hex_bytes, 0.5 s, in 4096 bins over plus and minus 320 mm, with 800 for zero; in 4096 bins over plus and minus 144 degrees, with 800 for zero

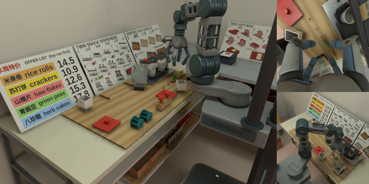R 240 456 1314, -1 100 0, 40 0 92, 68, tips 0 -43 157, 43 0 157, 0 43 158, -44 0 157. Base. Camera 607, 1 45 89, 100 -2 0

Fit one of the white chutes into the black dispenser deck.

6AA5948F57FF7FE6CA941800800800800800800800800800800800800800800800
